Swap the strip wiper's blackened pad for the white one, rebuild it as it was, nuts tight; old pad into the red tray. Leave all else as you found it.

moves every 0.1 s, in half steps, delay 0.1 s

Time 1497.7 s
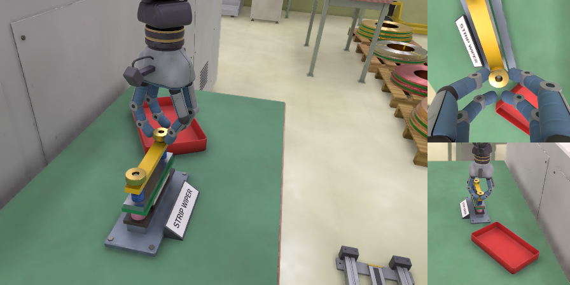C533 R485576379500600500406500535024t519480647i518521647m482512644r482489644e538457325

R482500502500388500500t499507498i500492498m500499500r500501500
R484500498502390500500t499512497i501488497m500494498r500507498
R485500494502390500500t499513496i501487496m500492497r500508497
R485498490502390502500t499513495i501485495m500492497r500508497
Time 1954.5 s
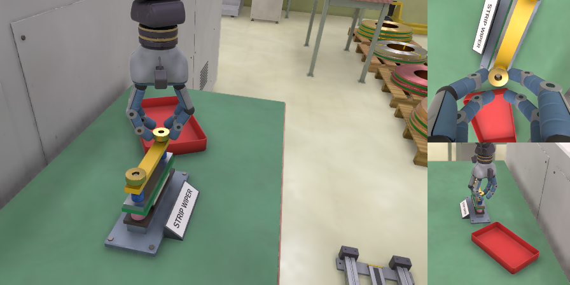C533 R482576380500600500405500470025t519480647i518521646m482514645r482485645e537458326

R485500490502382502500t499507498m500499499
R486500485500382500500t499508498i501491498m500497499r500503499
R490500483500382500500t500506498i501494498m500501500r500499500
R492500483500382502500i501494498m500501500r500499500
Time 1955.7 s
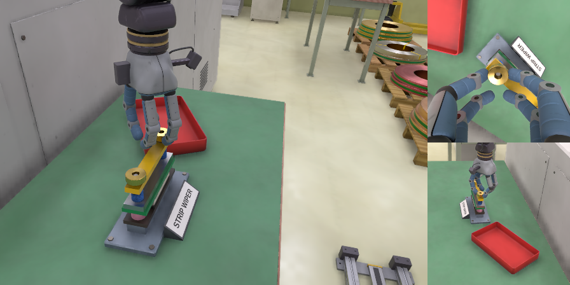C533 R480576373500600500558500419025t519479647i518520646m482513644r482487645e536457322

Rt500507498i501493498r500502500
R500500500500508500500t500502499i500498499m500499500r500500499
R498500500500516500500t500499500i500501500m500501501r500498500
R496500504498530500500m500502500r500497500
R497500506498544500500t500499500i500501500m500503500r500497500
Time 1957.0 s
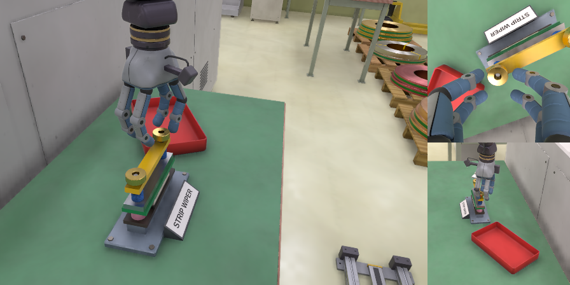C533 R480576379500600500427500432040t519472646i518528647m482527646r482473646e536458325

R513500509498606500500
R515500506500608500500
R516500502500608500500
R518500498500608500500
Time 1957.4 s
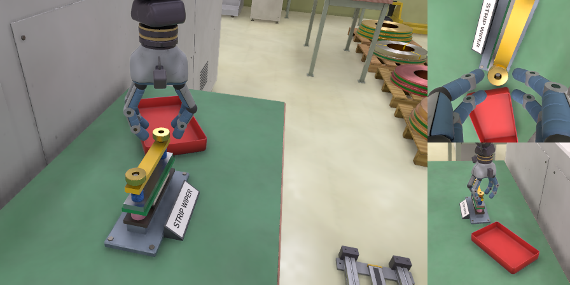C533 R483576380500600500400500491040t519472646i518528647m482528647r482472647e537458326

R516500496498606500500
R515500494498606500500
R513502490498606500500
R511500489500608500500
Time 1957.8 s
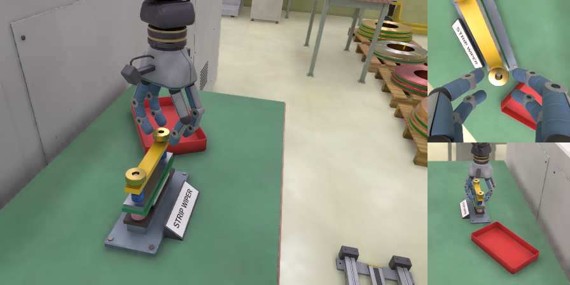C533 R486576379500600500427500568040t519472646i518528647m482528647r482472647e539456325

R509500487500608498500
R506500485498600498500
R503500490498564500500
R502500496500526500500
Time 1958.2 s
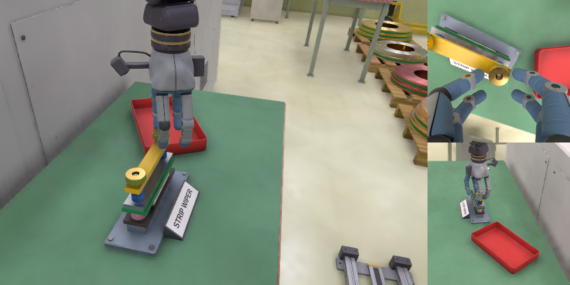C533 R488576376500600500482500598040t519472646i518528647m482528647r482472647e540455323

R500500500
R500500500500500500500
Rt500501500i500498500m500498500r500502500
Rt500505500i500495500m500495500r500505500
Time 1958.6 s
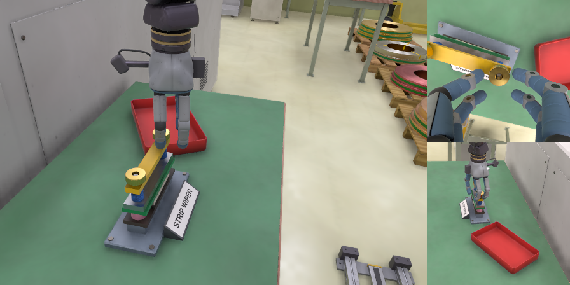C533 R488576376500600500485500599040t519472646i518528647m482528647r482472647e540455323

Rt500508500r500505500
Rt500504500i500495500m500495500r500505500
Rt500504500i500495500m500495500r500505500
Rt500504500i500495500m500495500r500505500
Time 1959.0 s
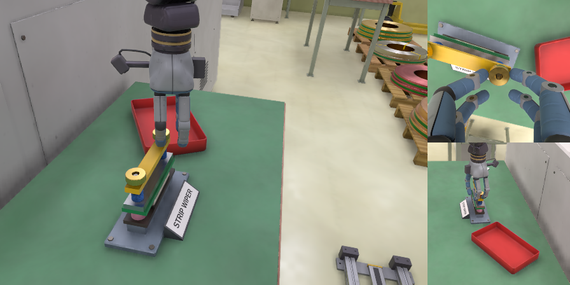C533 R488576376500600500485500599029t519478646i518523647m482522647r482478647e540455323

Rt500502500i500496499m500497499r500504499
Rt500505498i500491497m500493497r500508497
Rt500509496i500485494m500488495r500513495
Rt500510496i500484494m500487495r500513495
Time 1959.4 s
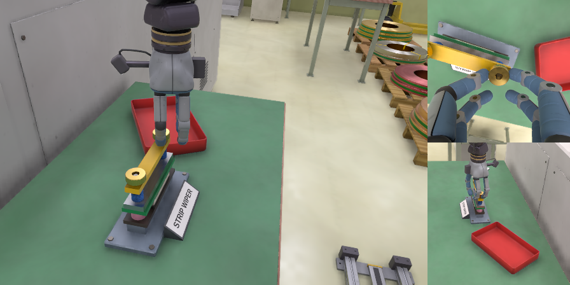C533 R488576376500600500485500599025t519480646i518521646m482514644r482486644e540455323

R500500500500498500500t500512497i500482494m500489497r500510497
R500498502500490500500m500494498
R498498502500478500500t500511496m500497499
R499500506500460500500t500510496i500484494m500499499r500502499
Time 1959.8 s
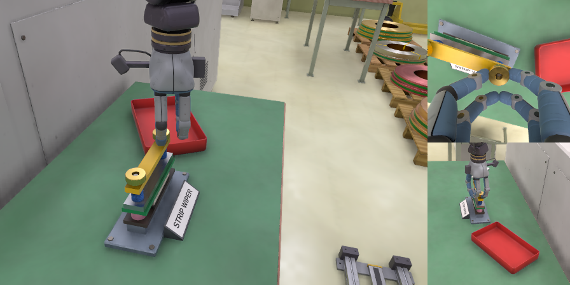C533 R488576377500600500478500597024t519481647i518521647m482507642r482493642e540455323

R497500508502440500500t499508497i500487496m500502501r500498501
R493500511502416500500t499506498i500489497m500504502r500496501
R491500513500400500500i500490497m500504502
R489500513500392500500r500497501
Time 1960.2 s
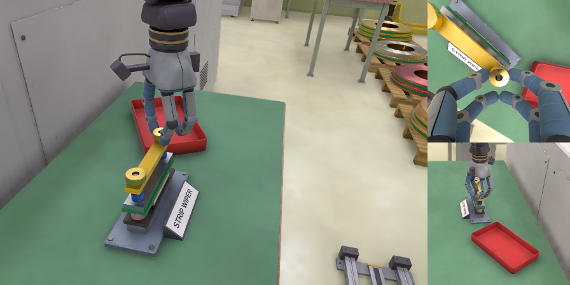C533 R486576379500600500431500573025t519480646i518521647m482510643r482491643e539456325

R485500510500390502500t499506498i500491497m500502501r500498501
R485498506502390502500t499508497i500488496m500498499r500501500
R484500504502390500500t499510497i500487496m500497499r500503499
R484500500502390500500m500496498
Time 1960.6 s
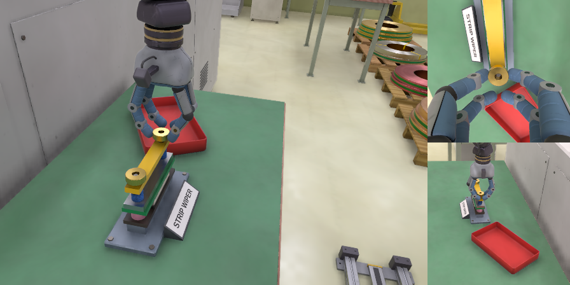C533 R483576380500600500400500505024t519480646i518520646m482510643r482490643e537458325

R484500500500390500500
R483500496500390500500t499509497i500489497m500499500
R485500492502390502500i500490497m500502501r500499501
R485498492502390502500t499507497i500492497m500504501r500497501
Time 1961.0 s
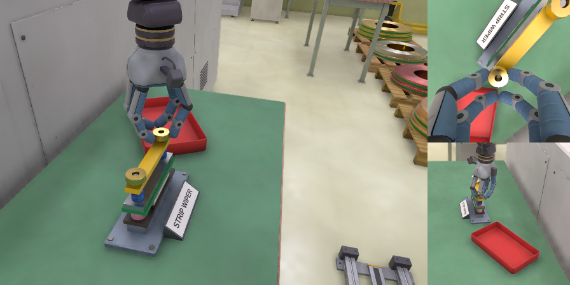C533 R481576379500600500425500434024t519480647i518520647m482508643r482492643e536458325

R488498485502390500500t500506498i500494498m500505502r500495502
R490500485500388500500r500496501
R496500482500390500500t500509497i500491497m500499500r500500499
R500500482500390500500t499511496i501487496m500495498r500505498
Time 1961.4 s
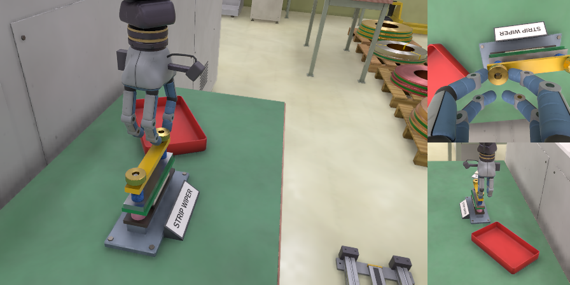C533 R479576376500600500492500400025t519479647i518520646m482512644r482488644e535458324

R500500482502394502500t499512496i501485495m500493497r500507497
R502500486500410502500t499513495i501485495m500494497r500506498
R505500489500430500500t499512496m500497499r500503499
R501500494500460500500t499512496i501487496m500499500r500501500
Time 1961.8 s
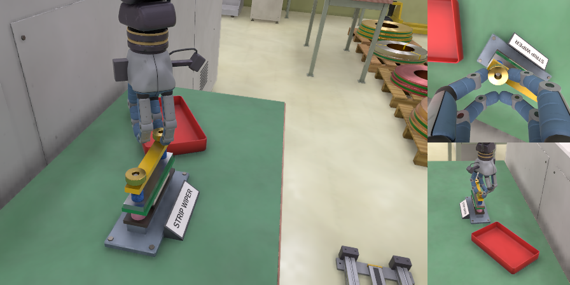C533 R479576374500600500548500412024t519480647i518520646m482507642r482493642e536457323

Rt499511496i501488496r500500501
R500500500500498500500t499510496i501489496m500501500
Rt499510497i501489497r500499500
Rt500507498i501492498m500501500r500499500
R500500500500506500500t500502499i500497499r500499500
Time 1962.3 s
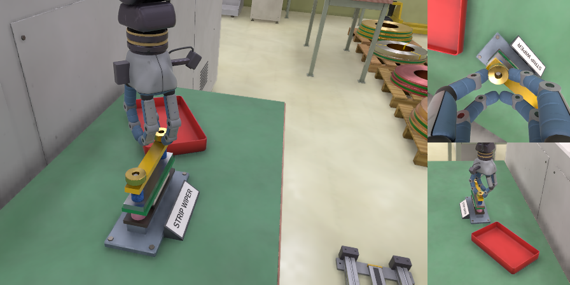C533 R479576373500600500558500418024t519480647i518520646m482508642r482492643e536457322

R500500502500514500500t500499500i500500499
R498500504500528500500i500501500
R497500506500544500500m500501500r500499500
R497500510500572500500t500499500i500501500r500498500
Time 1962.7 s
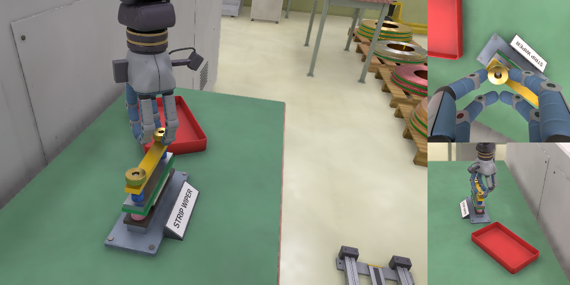C533 R479576374500600500546500411028t519478647i518521646m482508642r482492643e536457322

R498500514498598500500t500497500i500503500m500503501r500496501
R500500516498612500500t500493500i500507500m500511502r500489502
R502500518498616500500t500493500m500516503r500485503
R506500517500616500500t500496500i500504500m500515503r500486503
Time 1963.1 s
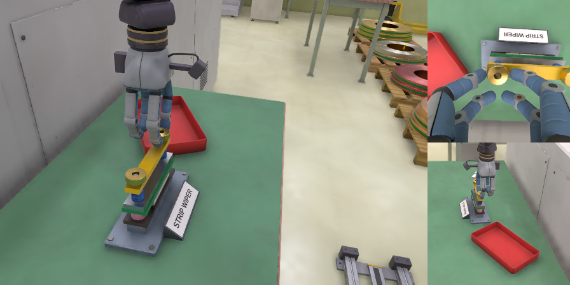C533 R479576377500600500470500405039t519472647i518527647m482517644r482483645e535458324

R510502515500616498500t500500499m500511502r500490502
R514500513498616498500t500501500
R515500510498616500500t500501500r500497500
R515500506500616500500
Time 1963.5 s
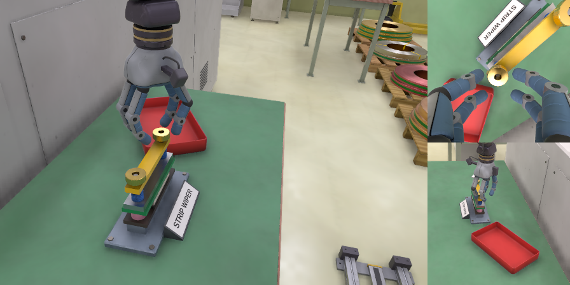C533 R482576380500600500410500457041t519471647i518528647m482527646r482473647e536458326

R516502502500616500500
R518500500500616500500r500499500
R518500498498616500500
R515500492498616500500
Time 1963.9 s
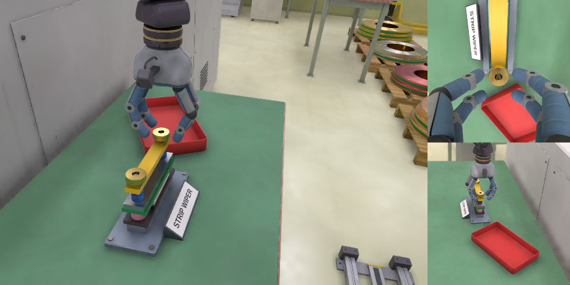C533 R485576380500600500406500535040t519472647i518528647m482527646r482472646e538457325

R515500490498616500500
R513498486500616500500
R508500485500616498500
R504502483498616498500
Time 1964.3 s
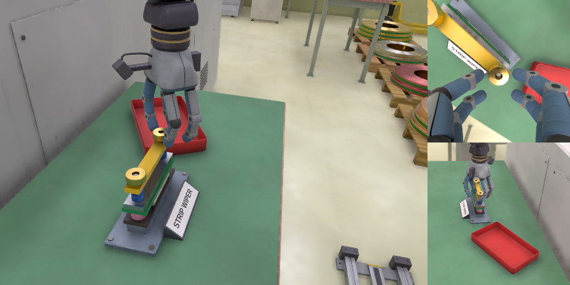C533 R487576377500600500462500592040t519472647i518528647m482527646r482472646e540456323

R502502484498616500500
R500500482500616500500
R496500482500616500500
R490500485500616500500
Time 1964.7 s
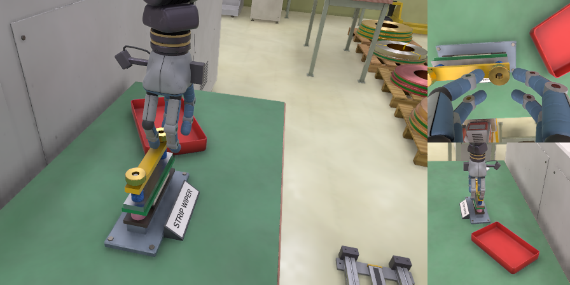C533 R488576374500600500531500595040t519472647i518528647m482527646r482472646e540455322

R488500487498616500500
R486500487498616500500
R485500492498616500500
R483500496500616500500
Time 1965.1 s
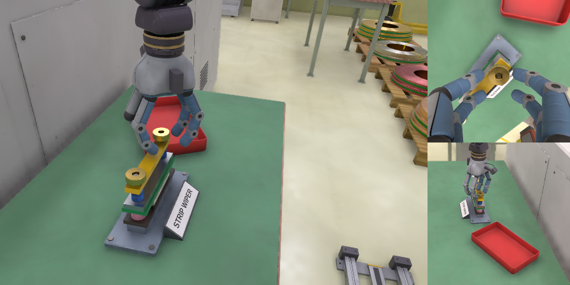C533 R485576371500600500594500533040t519472647i518528647m482527646r482472646e539455321

R482500500500616500500
R482500502498616500500
R484500504498608500500
R490500503498570498500
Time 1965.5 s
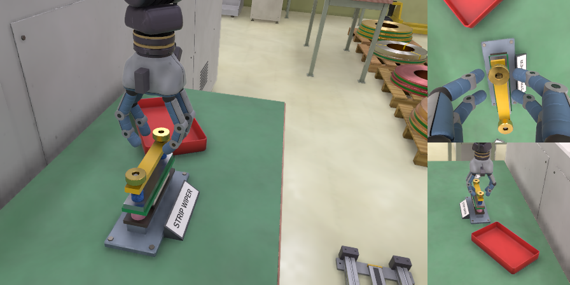C533 R481576372499600500590500456040t519472647i518528647m482527646r482472646e537456321

R496500500500530498500
R500500500500506500500
R500500500
hold
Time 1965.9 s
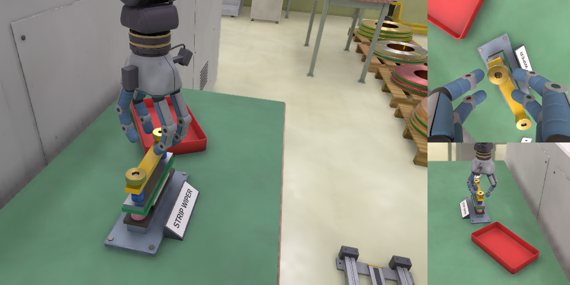C533 R481576372500600500583500444040t519472647i518528647m482527646r482472646e537456322

Rt500502500i500498500m500499500r500501500
Rt500505500i500495500m500496500r500505500
Rt500505500r500508500
Rt500505500i500495500m500496500r500505500
Rt500505500i500495500m500496500r500505500
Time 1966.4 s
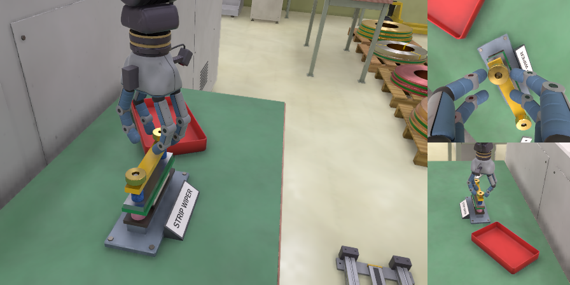C533 R481576372500600500583500445030t519477647i518523647m482524646r482478646e537456322

Rt500505500i500495500m500496500r500504500
Rt500501500i500499500m500496500
Rt500502499i500497499m500499500
Rt500507498i500490497m500493498r500507498
Rt500512496i500484495m500488496r500513495
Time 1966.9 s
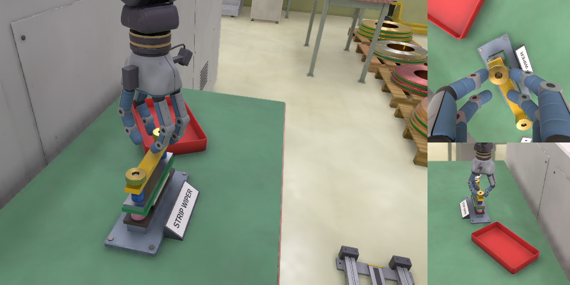C533 R481576372500600500583500445027t519479647i518522647m482520646r482482646e537456322

R500500500500498500500t500513496i500482494m500486495r500514494
R502500500500490500500t500514495i500481493m500489496r500511495
R504500498500480500500m500495498r500505498
R506500497500460500500t500511496i500484495m500499500r500501501
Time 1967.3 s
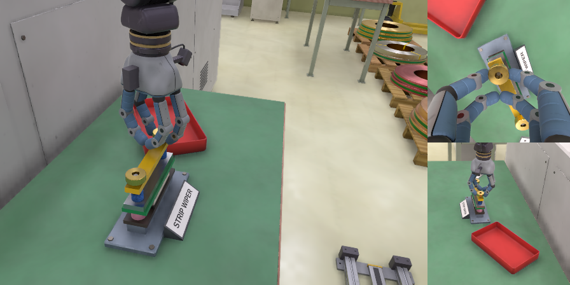C533 R481576372500600500586500449024t519480647i518520646m482508642r482494641e537456321

R510500497500438500500t500510497i500486496m500501501r500499502
R514500498502412500500t499509497i500488496m500503501r500497501
R516500498502394500500t499508498i500490497m500504502r500496501
R516500500500384500500t499506498i500492498m500505502r500495502
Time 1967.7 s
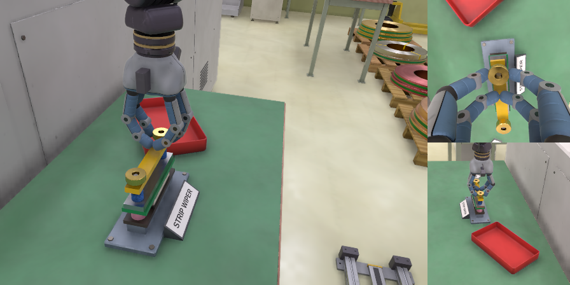C533 R483576372500600501600500494024t519480647i518520647m482509643r482493643e538455321

R516500502500382500500i500493498m500505502r500495502
R515500510500382502500t499505498m500504501
R514498513502382502500
R510498515502380500500i500490497m500501500
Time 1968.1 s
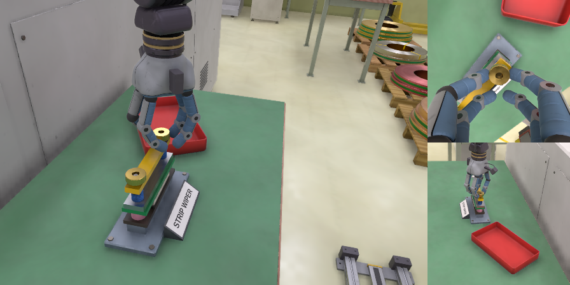C533 R486576373500600500572500569025t519480647i518522647m482514645r482488645e540455321

R508500515502380500500t500508498i500487496m500496499r500503499
R504500518500382500500t500510497i500484494m500493497r500507497
R500500518500382500500i500483494m500492497
R498500518500380500500i500485495m500496498r500504498
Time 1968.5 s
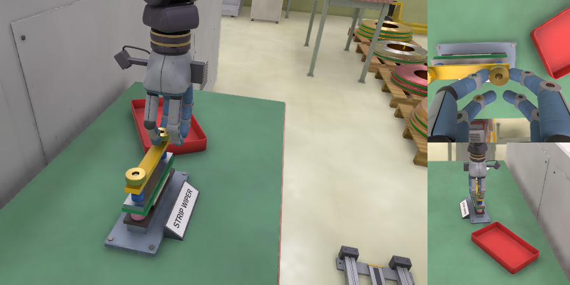C533 R487576376500600500498500600024t519481647i518521647m482511643r482491643e540455323

R496500517502380500500t499508497i500488496m500501500r500499500
R492500515502382500500t499507498i500490497m500504502r500496502
R489500513502382500500t499506498i501492498m500505502r500495502
R485500508500380500500m500505502
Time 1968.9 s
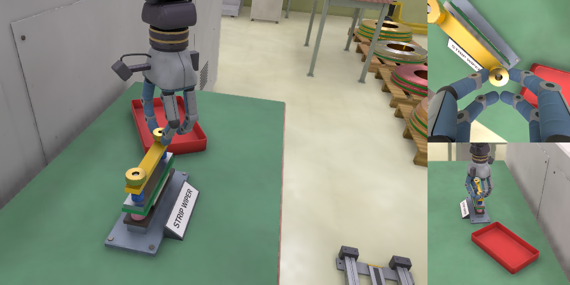C533 R486576379500600500425500567025t519480647i518521647m482511643r482491643e539457325

R483500506500380500500
R482500504500380500500t500505498i501493498r500498501
R482500500502382502500t500506498i501491497r500499500
R482500498502382502500t499507498i501491497m500499500r500501500
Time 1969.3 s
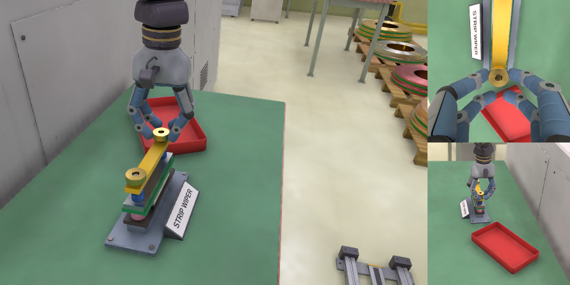C533 R483576380500600500401500489025t519480647i518521647m482514645r482488645e537458326

R483500492502382500500t499509497i501488496m500496498r500504498
R485500490502380500500t499510497i501487496m500495498r500505498
R486498485500380500500i501488496
R492498483500382500500i501488497m500498500r500501500
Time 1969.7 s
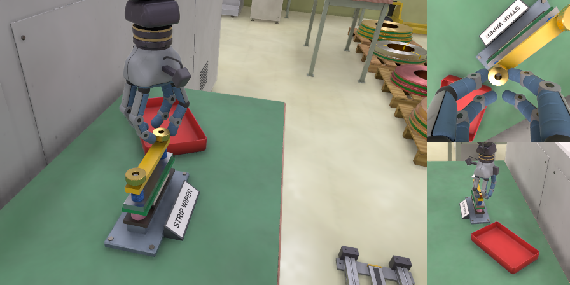C533 R480576378500600500440500420024t519480647i518520646m482511643r482491643e535458325

R492500485500382502500t499509497i501490497m500500501
R498500482500382502500i501491497m500502501r500498501
R498500482500384502500t499508497i501492497m500503501r500497501
R502500484502404500500t499506498i501494498m500505501r500495502
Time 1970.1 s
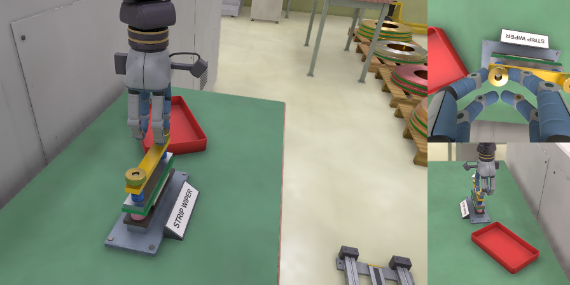C533 R479576375500600500518500402024t519480647i518520647m482511644r482491643e536457323

R505500489502428500500i501495498m500505501
R503500494500460500500t499508498i501491498m500501501r500499501
Rt500510497i501488497m500496499r500504499
Rt500511496i501486495m500493497r500506497
